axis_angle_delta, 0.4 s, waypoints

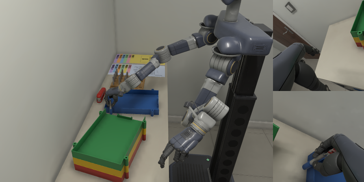R 658 64 75, 16 -6 -99, 95 -25 17, 6, tips 14 36 124, 23 56 125, 6 59 125, -10 43 56, -22 42 51. L 304 601 222, 14 10 -99, -81 -56 -17, 96, tips 15 12 123, 24 -103 125, 6 -106 125, -10 -40 66, -21 -39 59. Base. Camera 383 1202 868, 9 -85 -52, -99 -10 0

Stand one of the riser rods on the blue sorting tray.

right position: 0.0 0.1 0.0; rotation: 0.63 0.51 -0.58 0.1; gripper: 0.3; thumb: 0.0 0.0 0.0; index: 0.0 0.0 0.0; ring: 0.0 0.0 0.0; little: 0.0 0.0 0.0
left position: 0.0 0.0 0.0; thumb: 0.0 -0.1 0.1; index: 0.0 -0.3 -0.1; middle: 0.0 0.0 0.0; ring: 0.0 0.0 0.0; little: 0.1 0.0 0.1
base: 0.0 0.0 0.0
